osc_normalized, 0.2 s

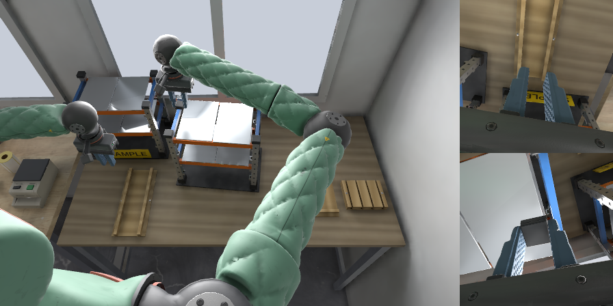R 775 -9 375, -1 1 -100, 4 100 0, 28. L 557 193 313, 0 0 -100, 1 100 0, 19. Base. Camera 51 -285 1107, 58 9 -81, 11 -99 -3

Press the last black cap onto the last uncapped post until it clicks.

[0.270, 0.090, 0.010, -0.003, 0.000, 0.035, 0.68, 0.000, 0.000, 0.000, 0.000, 0.000, 0.000, 0.65, 0.000, 0.000, 0.000]
